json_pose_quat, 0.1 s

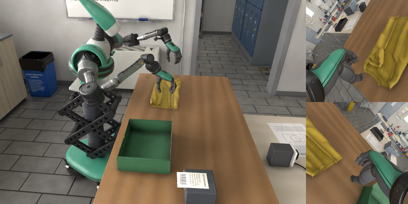R 500 -254 963, 0 -1 -100, 97 26 0, 45, tips 14 17 124, 21 77 125, 4 77 125, -13 77 122, -28 79 109. L 527 222 959, 1 1 -100, -82 57 -1, 46, tips 15 -16 124, 21 -77 125, 4 -77 125, -13 -78 122, -27 -79 109. Base. Camera 544 -1509 1597, -8 87 -49, 100 9 1
{"right": {"position": [0.500, -0.254, 0.963], "rotation": [0.001, 0.610, 0.792, -0.002], "gripper": 0.045, "thumb": [0.014, 0.017, 0.124], "index": [0.021, 0.077, 0.125], "middle": [0.004, 0.077, 0.125], "ring": [-0.013, 0.077, 0.122], "little": [-0.028, 0.079, 0.109]}, "left": {"position": [0.527, 0.222, 0.959], "rotation": [0.007, -0.466, 0.885, 0.000], "gripper": 0.046, "thumb": [0.015, -0.016, 0.124], "index": [0.021, -0.077, 0.125], "middle": [0.004, -0.077, 0.125], "ring": [-0.013, -0.078, 0.122], "little": [-0.027, -0.079, 0.109]}, "base": [0.000, 0.000, 0.000]}

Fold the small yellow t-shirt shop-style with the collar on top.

{"right": {"position": [0.504, -0.254, 0.960], "rotation": [-0.001, 0.610, 0.792, -0.004], "thumb": [0.015, 0.017, 0.124]}, "left": {"position": [0.532, 0.222, 0.956], "rotation": [0.004, -0.466, 0.885, 0.002], "little": [-0.027, -0.080, 0.109]}, "base": [0.025, 0.000, 0.002]}
